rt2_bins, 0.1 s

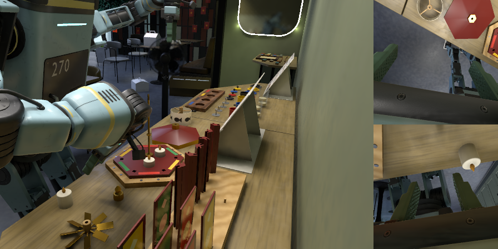R 242 -199 96, -55 10 -83, -19 -98 0, 51. L 362 363 390, 0 0 -100, 0 -100 0, 110. Base. Camera 532 -796 468, -7 93 -37, 99 9 4

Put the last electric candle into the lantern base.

0 115 114 127 128 126 133 136 128 128 128 128 128 128 0 128 128 128
